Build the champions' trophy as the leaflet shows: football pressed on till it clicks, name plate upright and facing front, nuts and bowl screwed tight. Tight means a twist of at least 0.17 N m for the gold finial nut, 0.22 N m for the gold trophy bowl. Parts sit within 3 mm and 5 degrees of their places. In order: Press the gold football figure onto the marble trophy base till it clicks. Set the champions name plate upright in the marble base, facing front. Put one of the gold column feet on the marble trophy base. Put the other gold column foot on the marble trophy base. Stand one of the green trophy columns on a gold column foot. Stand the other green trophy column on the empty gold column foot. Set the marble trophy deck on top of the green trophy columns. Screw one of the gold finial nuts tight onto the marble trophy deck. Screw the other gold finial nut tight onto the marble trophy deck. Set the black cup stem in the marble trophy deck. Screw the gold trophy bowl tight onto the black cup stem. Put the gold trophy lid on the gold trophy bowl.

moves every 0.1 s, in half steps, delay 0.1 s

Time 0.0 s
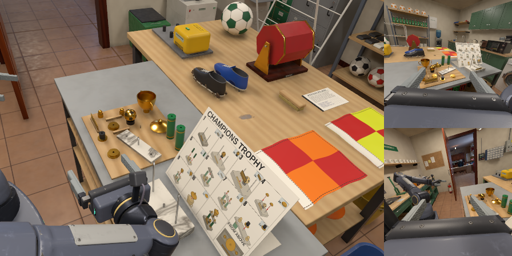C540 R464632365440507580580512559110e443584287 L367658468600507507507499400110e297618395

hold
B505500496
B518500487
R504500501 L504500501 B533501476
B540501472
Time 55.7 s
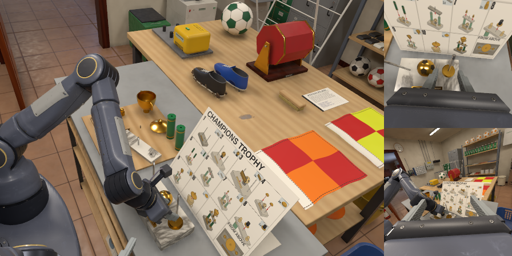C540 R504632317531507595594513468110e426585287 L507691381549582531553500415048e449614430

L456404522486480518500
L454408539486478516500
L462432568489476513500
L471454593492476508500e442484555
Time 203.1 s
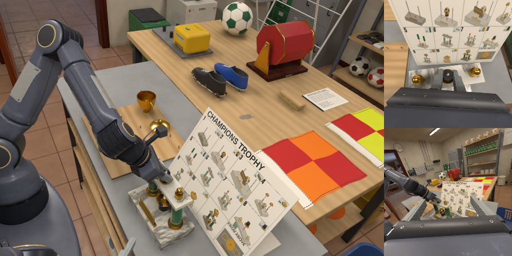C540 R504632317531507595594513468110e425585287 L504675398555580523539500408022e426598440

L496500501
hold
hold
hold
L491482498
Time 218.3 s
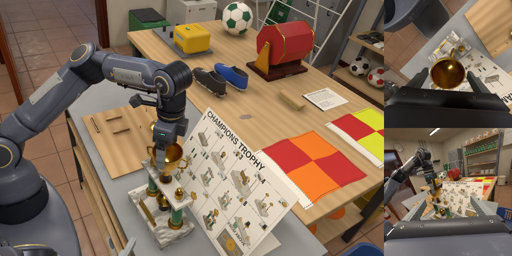C540 R504632317531507595594513468110e426585287 L501651397499600500516500599096e442614443

L498490501500376500500
L498496501499376498500
L498498501499376498500
L496498501500378500500
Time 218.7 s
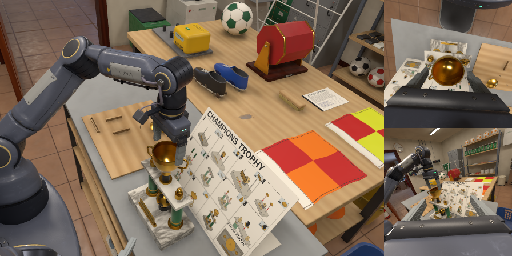C540 R504632317531507595594513468110e426585287 L502649397500600500433500574096e439608440

L496498501500378500500
L496498501499378498500
L498498501499376498500
L498498501500376500500
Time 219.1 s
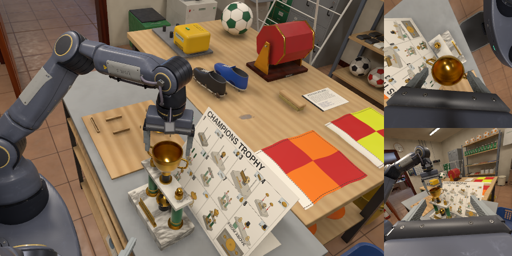C540 R504632317531507595594513468110e426585287 L502649397500600500400500496096e436604438

L498498501500378500500
L496498501499378498500
L496498501499376498500
L496498501500376500500
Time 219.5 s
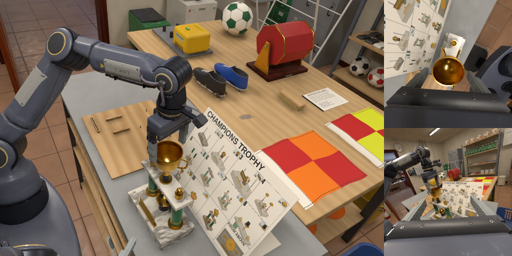C540 R504632317531507595594513468110e426585287 L502649397501600500441500419096e433600434

L496498501500378500500
L496498501500378500500
L496498501500378500500
L496498501500376500500e488484472
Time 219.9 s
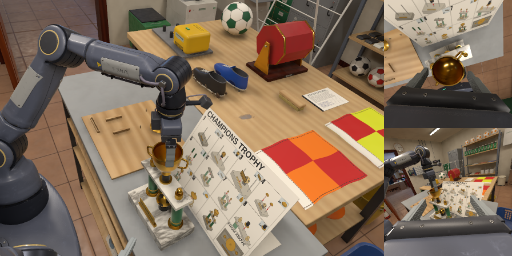C540 R504632317531507595594513468110e426585287 L502649397500600500525500403096e431596430

L496498501502378499500
L498498499502378499500
L498500501500378500500e498496492
L496502501500376500460e500500500
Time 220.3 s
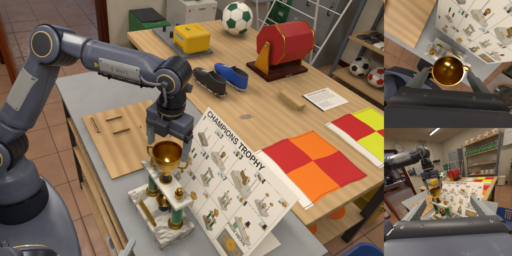C540 R504632317531507595594513468110e425585287 L502649397499600501591501458096e429593425

L496504501500376500460e501502502
L496504501500384500460
L496502501500428500500
L496500501500470500460
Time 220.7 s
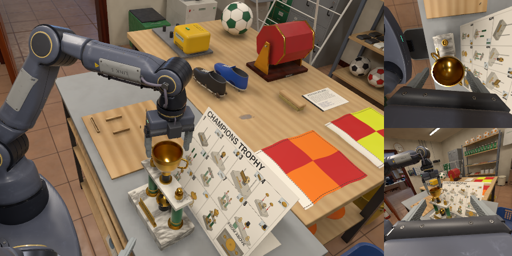C540 R504632317531507595594513468110e425585287 L502650397499600500590501543086e429593424

L498498501500496500490
L498498501500500500490
L498498501499502498490
hold
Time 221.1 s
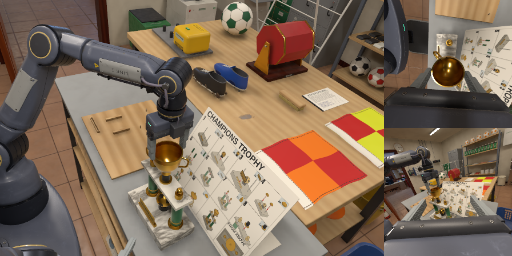C540 R504632317531507595594513468110e425585287 L502650397499600500584501554083e428593423

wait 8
L498498499
hold
hold
L498500499500548500500
L498500499500596500500
L498500499500622500500
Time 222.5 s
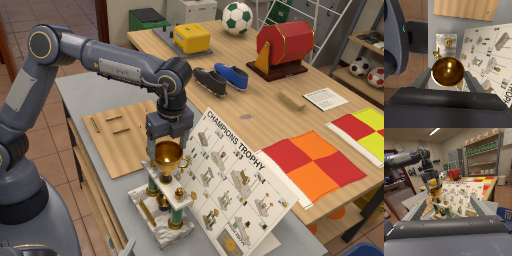C540 R504632317531507595594513468110e425585287 L502650397499600500590501545083e429593424

L498500499500620500500
L498500499500620500500
L498500499498620501500
L498500499498622501500
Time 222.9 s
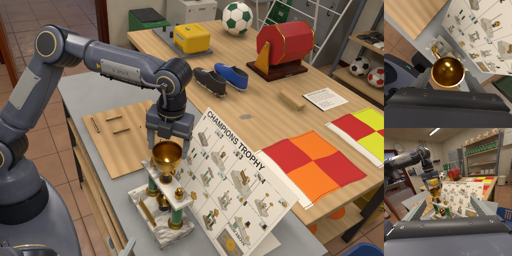C540 R504632317531507595594513468110e425585287 L502650397500600501592501460083e430596428

L498500499498622501500
L498500499500618500500
L498500499500622500500
L496500499500622500500
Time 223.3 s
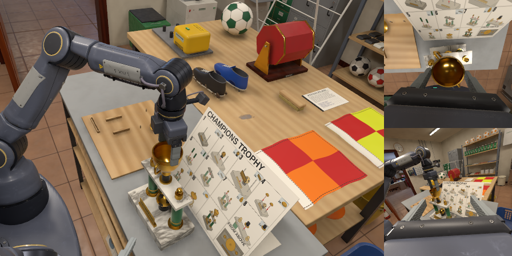C540 R504632317531507595594513468110e425585287 L502650397500600501529501404083e433599432

L496500501500618500500
L496500501500620500500
L496500501500618500500
L496500501500620500500
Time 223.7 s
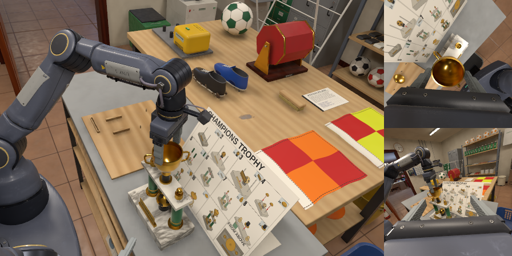C540 R504632317531507595594513468110e425585287 L502650397501600501445501416083e435603436

L498500501500622500500
L498500501500622500500
L498500501498618501500
L498500501498618501500
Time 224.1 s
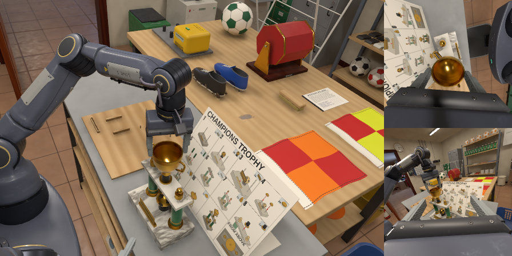C540 R504632317531507595594513468110e425585287 L502650397501600500401501489083e438607440

L498500501500622500500
L498500501500620500500e509512504
L498500501500618500500
L498500501502620499500e501500498
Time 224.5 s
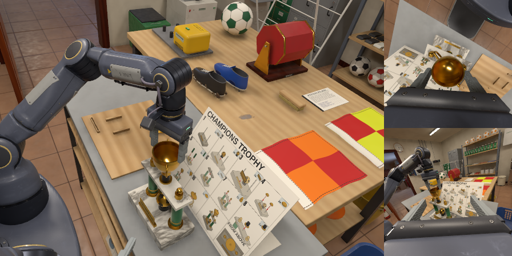C540 R504632317531507595594513468110e425585287 L502650397500600499427501568083e440611442

L498500501502622499514e501500498
L498500501500622500500
L498500501500612500500
L500500500500572500500
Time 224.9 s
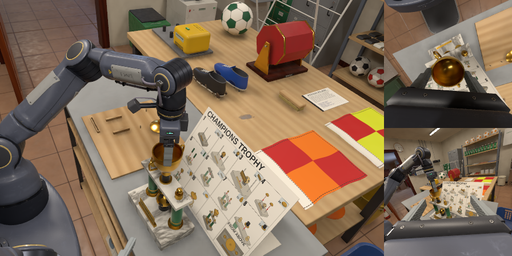C540 R504632317531507595594513468110e425585287 L501650397499600499505501600083e441612442

L500500500500528500500
hold
hold
L500500500499498498500
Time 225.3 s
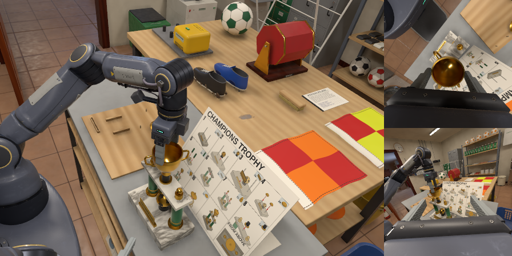C540 R504632317531507595594513468110e425585287 L501650397499600500537501593083e443614443

hold
hold
hold
hold
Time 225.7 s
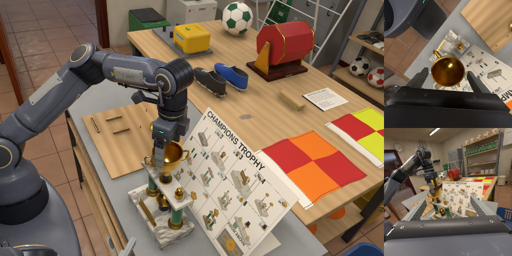C540 R504632317531507595594513468110e425585287 L502650397499600499536501593097e443614443

L496496501500450500500
L496494501500400500500
L494492502500378500500
L496494501500380500500
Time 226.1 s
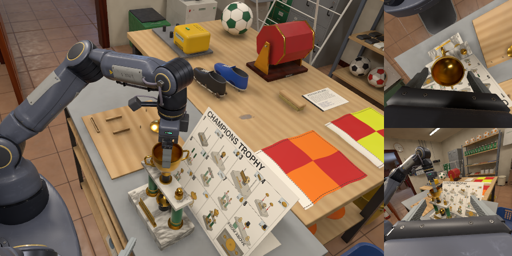C540 R504632317531507595594513468110e425585287 L502649397499600499492501600097e441612442

L496496501500376500500
L496496501500378500500
L494498500500376500500
L496498499499378498500
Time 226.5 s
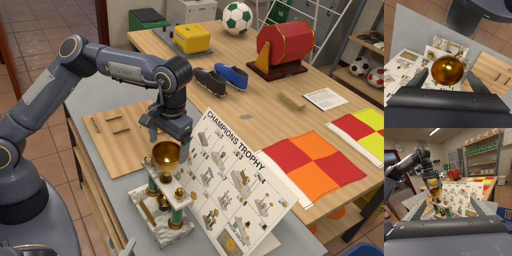C540 R504632317531507595594513468110e425585287 L501649397500600499418500557097e438607440

L496498501499376498500
L496498499500378500500
L496498499500374500500
L498498499500378500500
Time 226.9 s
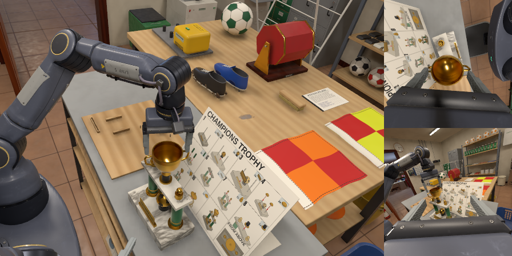C540 R504632317531507595594513468110e425585287 L501649397500600500404500473097e434603437

L496498501500376500500
L496498501500378500500
L496498501500374500500
L498498499502374499500
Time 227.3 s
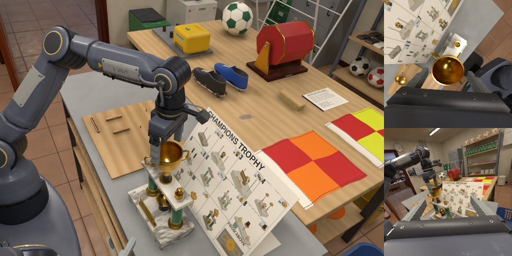C540 R504632317531507595594513468110e425585287 L501649397500600500460500408097e432599433

L498498501502376499500
L498498501499378498500
L496498501499378498500
L496498501500378500500
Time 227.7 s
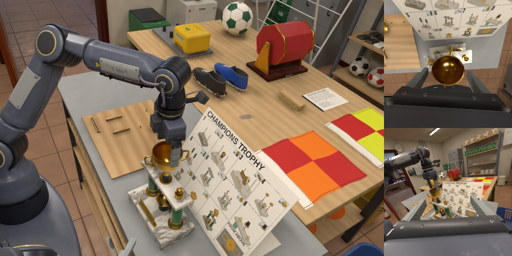C540 R504632317531507595594513468110e425585287 L501649397500600501547500412097e430596429

L498500501500374500500
L498500501500376500500
L496500501500380500500e498498494
L496500501500376500460e501500502
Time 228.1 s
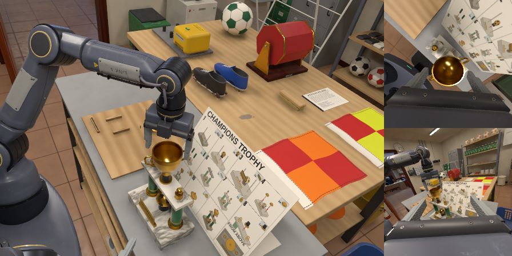C540 R504632317531507595594513468110e425585287 L501649397499600500598501482097e428593425

L496504501500378500460
L496504501500386500460
L496502499500426500460
L494500500500472500490
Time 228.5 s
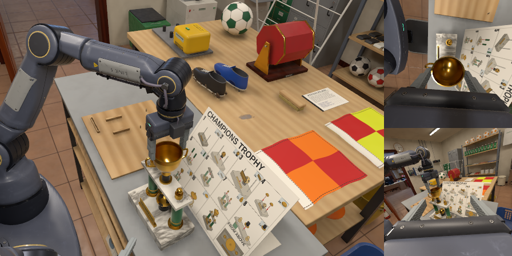C540 R504632317531507595594513468110e425585287 L502650397500600500580500560083e428592423

L494500500500496500490
L494500500501500502490
hold
hold
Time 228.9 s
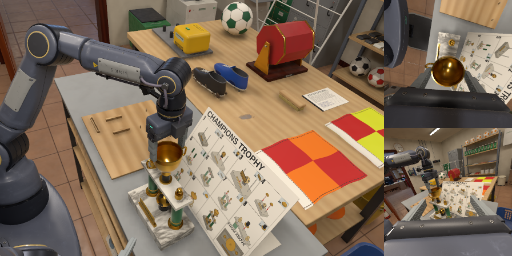C540 R504632317531507595594513468110e425585287 L502650397500600500576500565083e427592423

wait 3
L494500500500552500500
L494500500500602500500
L494500500500622500500
L494500500500624500500
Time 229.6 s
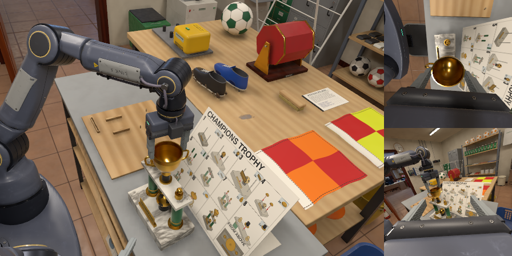C540 R504632317531507595594513468110e425585287 L502650397500600500594500535083e428593424

L494500500501628502500
L494500500501628502500
L494500500501626502500
L494500500501626502500
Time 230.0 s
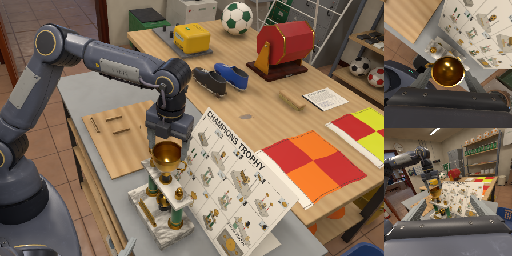C540 R504632317531507595594513468110e425585287 L502650397500600501587500450083e430595429

L494500500501626502500
L494500500501626502500
L494500500501626502500
L494502500501628502500
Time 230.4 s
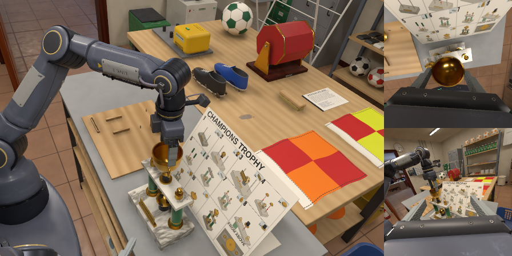C540 R504632317531507595594513468110e425585287 L502650397501600500517500401083e432599433

L494502500501624502500
L494502500500626500500
L494502500500626500500
L496502499500628500500
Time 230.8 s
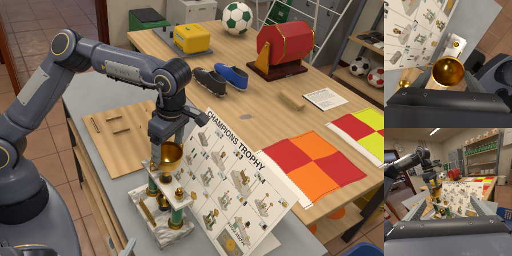C540 R504632317531507595594513468110e425585287 L502650397501600500434500425083e435603437

L496502499502626499500
L496502499500626500500
L496502499500626500500
L494502500498626501500
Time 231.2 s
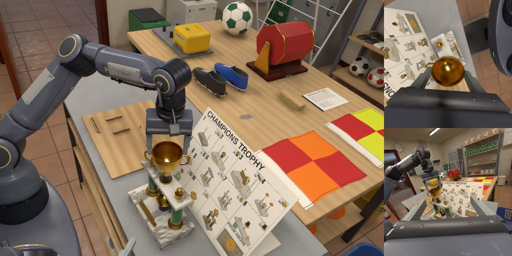C540 R504632317531507595594513468110e425585287 L502650397501600500400501504083e438607440

L494502500500624500500
L496502499500626500500e507512504
L496502499501628502500
L496502499501626502514e501502498
